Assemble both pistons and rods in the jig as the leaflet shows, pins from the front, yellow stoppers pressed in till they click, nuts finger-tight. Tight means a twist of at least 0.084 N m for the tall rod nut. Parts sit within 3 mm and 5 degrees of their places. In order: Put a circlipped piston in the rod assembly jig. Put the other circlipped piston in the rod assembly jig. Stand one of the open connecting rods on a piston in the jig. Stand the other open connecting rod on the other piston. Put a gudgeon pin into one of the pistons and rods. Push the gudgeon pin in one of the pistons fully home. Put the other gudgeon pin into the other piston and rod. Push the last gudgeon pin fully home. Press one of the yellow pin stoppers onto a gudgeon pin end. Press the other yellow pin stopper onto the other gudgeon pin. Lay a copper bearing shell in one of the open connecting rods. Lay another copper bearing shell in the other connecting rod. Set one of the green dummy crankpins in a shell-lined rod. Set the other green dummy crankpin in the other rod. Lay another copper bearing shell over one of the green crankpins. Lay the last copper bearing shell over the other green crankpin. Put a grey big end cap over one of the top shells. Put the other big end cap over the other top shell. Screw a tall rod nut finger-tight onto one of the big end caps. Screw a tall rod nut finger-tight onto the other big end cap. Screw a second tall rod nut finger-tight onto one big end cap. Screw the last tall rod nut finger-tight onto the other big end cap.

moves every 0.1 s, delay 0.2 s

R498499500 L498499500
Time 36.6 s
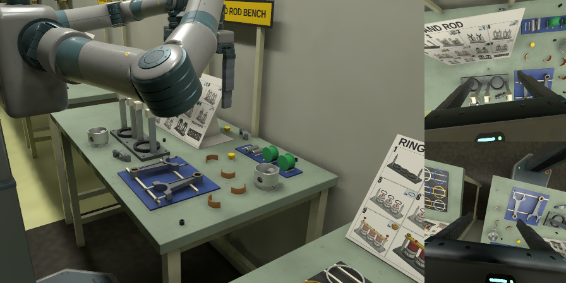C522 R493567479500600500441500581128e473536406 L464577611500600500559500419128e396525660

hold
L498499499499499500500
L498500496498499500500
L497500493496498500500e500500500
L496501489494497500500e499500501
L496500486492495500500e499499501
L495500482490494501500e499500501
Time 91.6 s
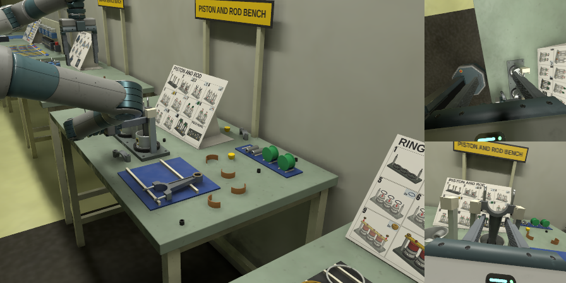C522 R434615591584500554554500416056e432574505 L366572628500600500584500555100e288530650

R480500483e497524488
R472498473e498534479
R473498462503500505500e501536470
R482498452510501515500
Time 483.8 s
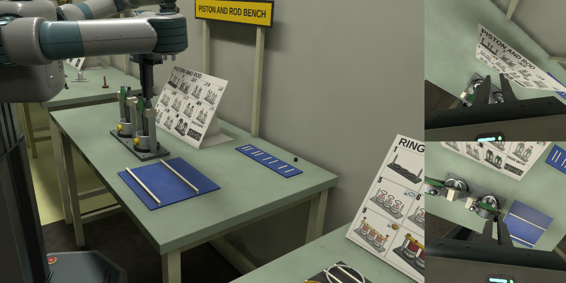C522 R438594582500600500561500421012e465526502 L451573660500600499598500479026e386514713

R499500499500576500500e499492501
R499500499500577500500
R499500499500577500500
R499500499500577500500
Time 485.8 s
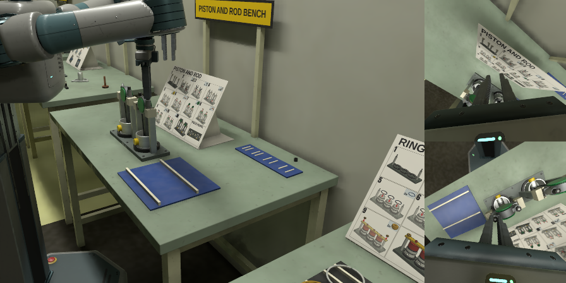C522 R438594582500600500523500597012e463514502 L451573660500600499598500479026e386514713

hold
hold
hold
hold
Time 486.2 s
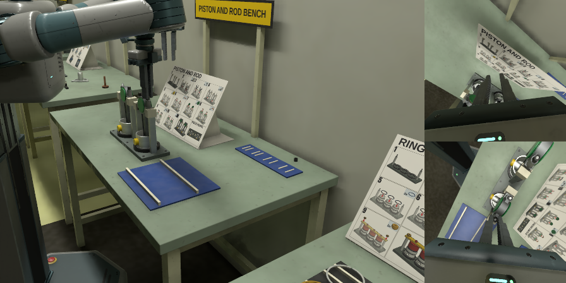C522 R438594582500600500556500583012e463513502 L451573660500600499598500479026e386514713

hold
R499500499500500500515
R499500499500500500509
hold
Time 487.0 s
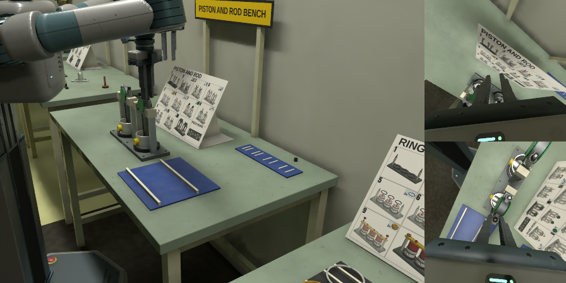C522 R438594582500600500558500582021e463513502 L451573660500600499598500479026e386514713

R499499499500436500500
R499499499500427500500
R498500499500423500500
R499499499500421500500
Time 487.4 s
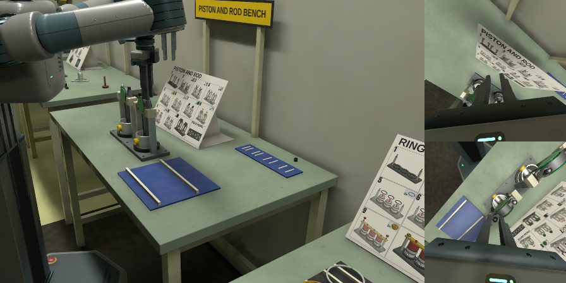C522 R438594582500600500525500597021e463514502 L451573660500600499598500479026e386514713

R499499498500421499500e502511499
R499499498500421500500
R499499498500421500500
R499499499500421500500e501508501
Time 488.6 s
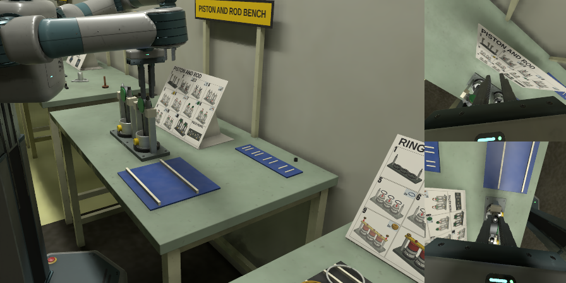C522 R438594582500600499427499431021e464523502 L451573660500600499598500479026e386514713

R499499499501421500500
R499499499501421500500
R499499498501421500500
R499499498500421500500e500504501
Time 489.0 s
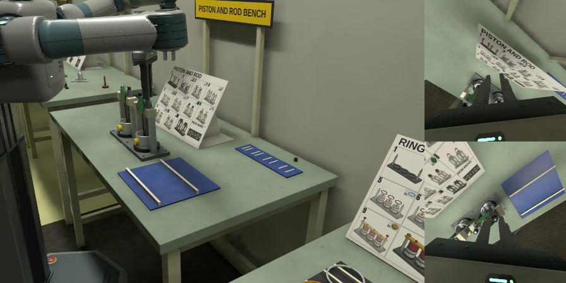C522 R438594582500600499491499400021e464525502 L451573660500600499598500479026e386514713

R499500499500421500500
R499499499500421500500
R498499499500423500500
R498499499500440500500
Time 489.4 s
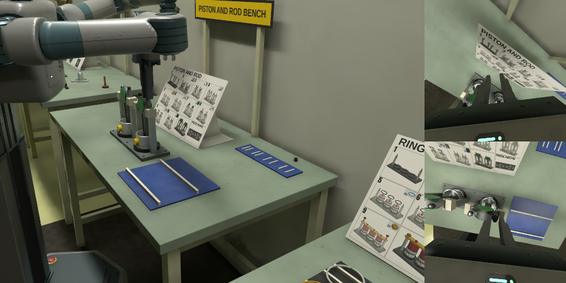C522 R438594582500600500575500434021e465527502 L451573660500600499598500479026e386514713

R499499499500462500500
R499499499
hold
hold
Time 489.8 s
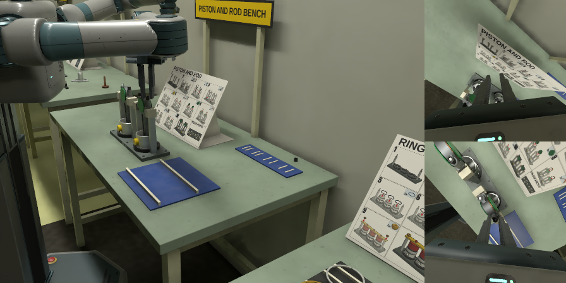C522 R438594582500600499599500486021e465529502 L451573660500600499598500479026e386514713

hold
R499499499501500500479
hold
hold
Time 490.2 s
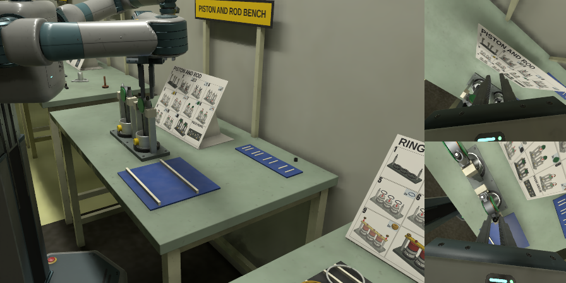C522 R438594582500600499600500492021e465529502 L451573660500600499598500479026e386514713

hold
R499499499500502500500
R499499499500519500500
R499500499500540500500
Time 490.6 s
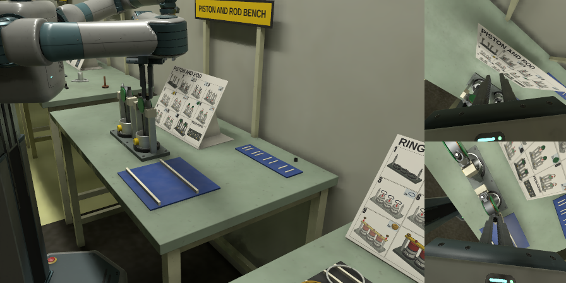C522 R438594582500600500600500491012e465529502 L451573660500600499598500479026e386514713

R499500499500559499500e500494500
R499500498500570499500
R499500498500574499500
R499500499500576500500
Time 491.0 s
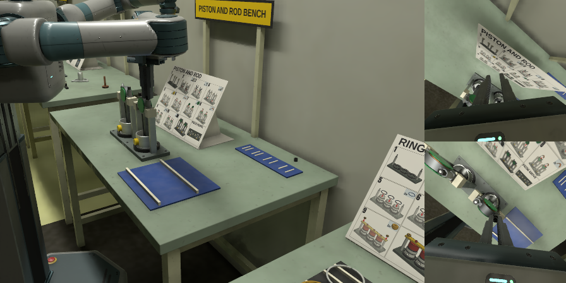C522 R438594582500600500588500453012e465528502 L451573660500600499598500479026e386514713

R499500499500576500500
R499500499500576500500e499493502
R499500499500576500500
R498500499500576500500
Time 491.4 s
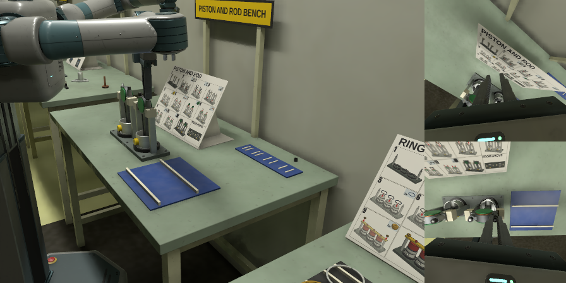C522 R438594582500600500519500402012e465526502 L451573660500600499598500479026e386514713

R499500499500577500500
R499500499500577500500
R499500499500577500500
R499500498500577500500
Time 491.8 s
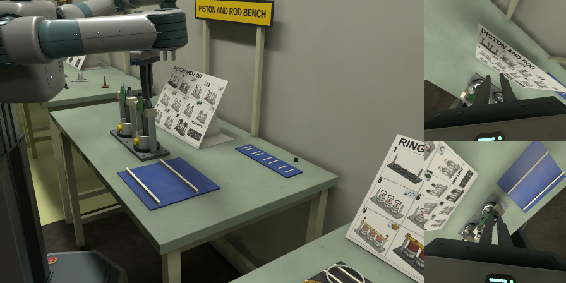C522 R438594582500600500442500418012e464524502 L451573660500600499598500479026e386514713

R499500498500576500500e499492501
R499500498500576500500
R499500499500576500500
R499500499500577500500
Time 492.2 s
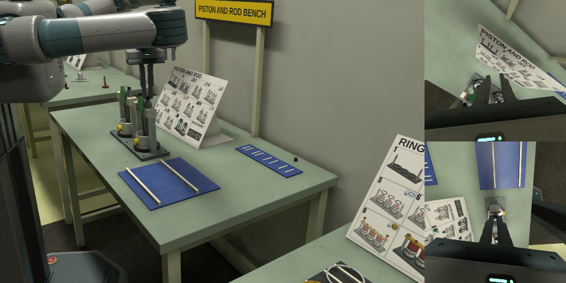C522 R438594582500600500401500485012e464522502 L451573660500600499598500479026e386514713

R499500499500577500500
R499500499500577500500e499492501
R499500499500576500500
R499500499500576500500
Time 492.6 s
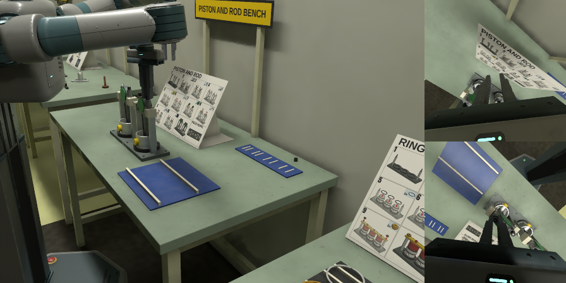C522 R438594582500600500415500553012e464520502 L451573660500600499598500479026e386514713

R499500499500576500500
R499500499500577500500e498490503
R499500499500577500500
R499500499500575500500
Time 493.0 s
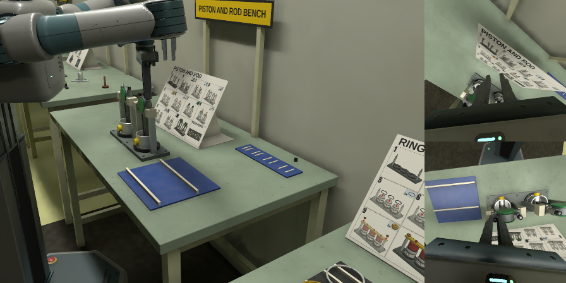C522 R438594582500600500489500599012e463517502 L451573660500600499598500479026e386514713

R499500499500558500500
R499500499500536500500
R499500499500517500500
hold
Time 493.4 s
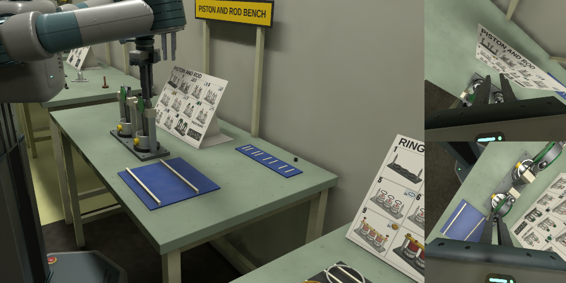C522 R438594582500600500553500585012e463514503 L451573660500600499598500479026e386514713

hold
hold
hold
hold
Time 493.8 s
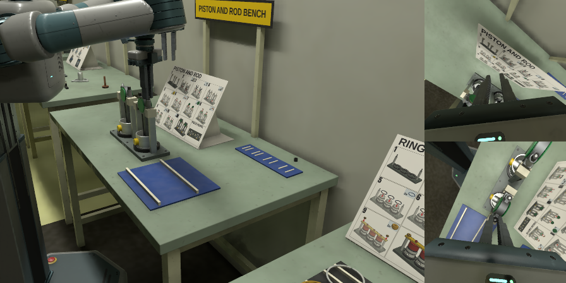C522 R438594582500600500558500582012e463514503 L451573660500600499598500479026e386514713

hold
hold
R499500498500499500514
R499500498500499500509
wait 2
R498499499
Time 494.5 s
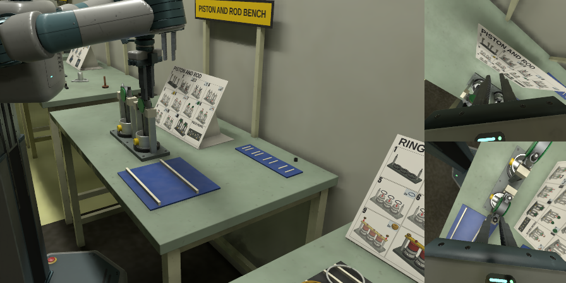C522 R438595582500600500557500582021e463514502 L451573660500600499598500479026e386514713

R498499499500484500500
R498499499500461500500
R499499499500440500500e501507501
R499499499500428500500
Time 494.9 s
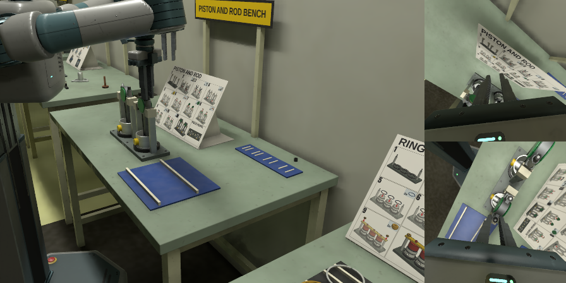C522 R438595582500600500546500589021e463514502 L451573660500600499598500479026e386514713

R499499499500424500500
R499499499500422500500
R499499499500422500500
R499499499500421500500
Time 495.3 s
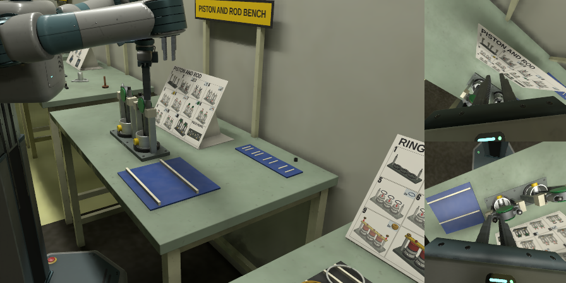C522 R438595582500600500482500598021e463516502 L451573660500600499598500479026e386514713

R499499499500421500500e501508501
R499499499500421500500
R499499499500421500500
R499500499500421500500
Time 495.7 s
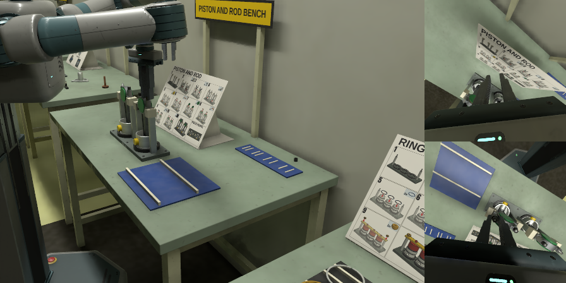C522 R438594582500600500410500544021e464520502 L451573660500600499598500479026e386514713

R499500498500421500500
R499499498500421500500e501509500
R499499499501421500500
R499499499501421500500
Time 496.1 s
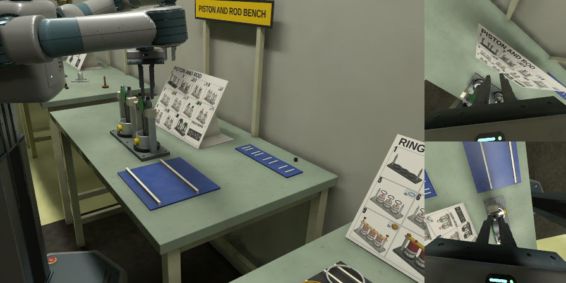C522 R438595582500600499407499463021e464523502 L451573660500600499598500479026e386514713

R499500499500422500500e501506499
R499499499500422499500
R499499499500421499500
R499499499500421500500
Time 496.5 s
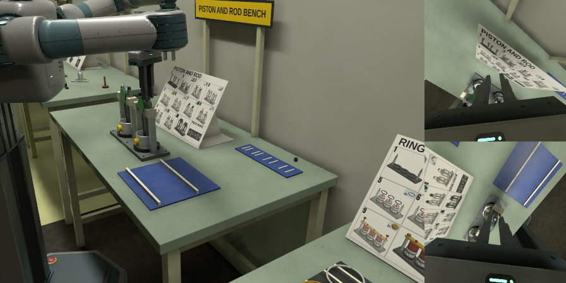C522 R438595582499600500455499411021e464525502 L451573660500600499598500479026e386514713

R499499499500421500500
R499499499500421500500
R499499499501421500500e500505500
R498500499500421500500
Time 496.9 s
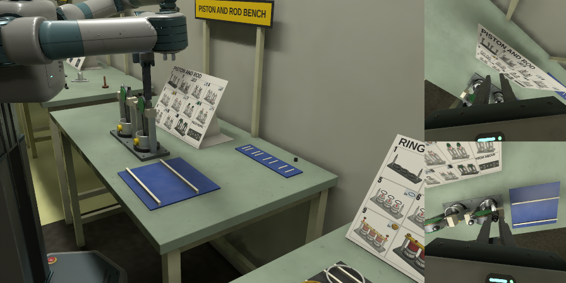C522 R438594582500600499536499407021e464526502 L451573660500600499598500479026e386514713

R499499499500421500500
R499499499500434500500
R499499499500456500500
hold
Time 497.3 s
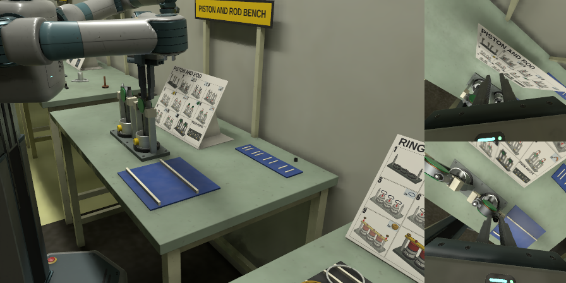C522 R438595582500600500596500472021e465528502 L451573660500600499598500479026e386514713

R499499498500491500500
hold
hold
hold
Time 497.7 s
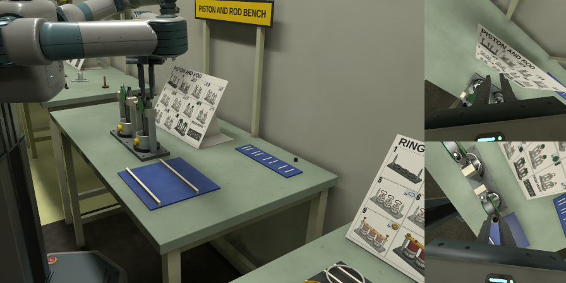C522 R438595582500600500600500491021e465529502 L451573660500600499598500479026e386514713

hold
R499499499500500500479
hold
hold
hold
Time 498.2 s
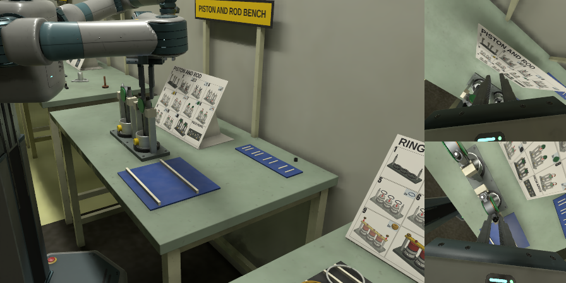C522 R438594582500600499600500491012e465529502 L451573660500600499598500479026e386514713

R499500499501512500500
R499500499501533500500
R499500499501554500500
R499500499500568500500e500495499
R499500499500573500500
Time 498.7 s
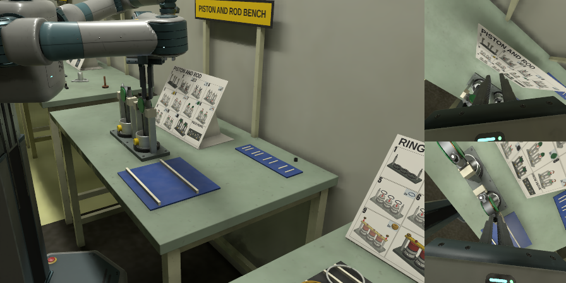C522 R438595582500600500598500481012e465529502 L451573660500600499598500479026e386514713

R499500499500575500500
R498500499500576499500
R499500499500577499500
R499500499500577499500
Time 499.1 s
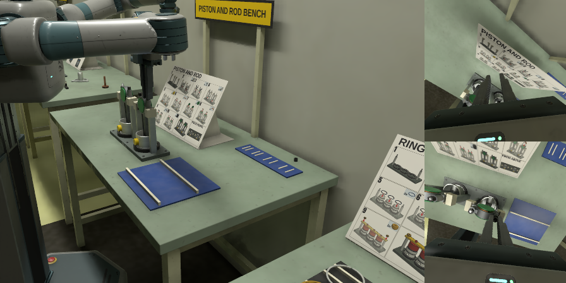C522 R438595582499600500561500421012e465527502 L451573660500600499598500479026e386514713

R499500499500577500500e500495499
R499500499500576500500
R499500499500576500500
R499500499500576500500
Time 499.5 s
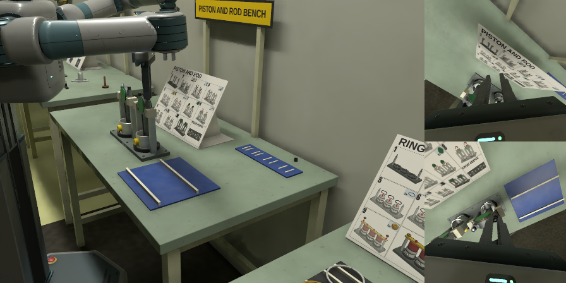C522 R438595582500600500485500401012e464526502 L451573660500600499598500479026e386514713

R499500499500577500500
R499500499500577500500e499492501
R499500498500577500500
R499500498500576500500
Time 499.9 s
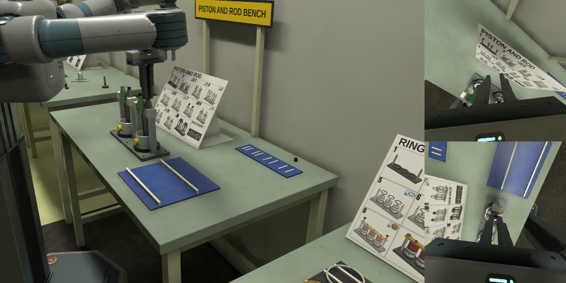C522 R438595582500600500413500451012e464523502 L451573660500600499598500479026e386514713

R499500499500576500500
R499500499500576500500
R499500499500577500500
R499500499500577500500e499492501
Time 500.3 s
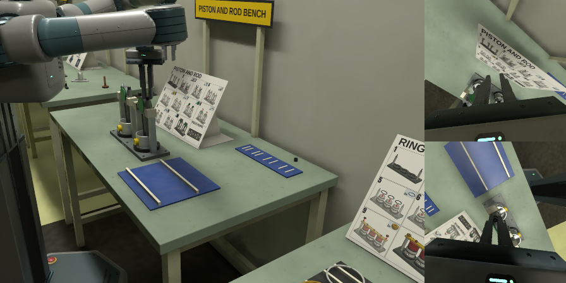C522 R438595582500600500404500529012e464521502 L451573660500600499598500479026e386514713

R499500499500577500500
R499500499500576500500
R499500499500576500500e498490503
R499500499500576500500
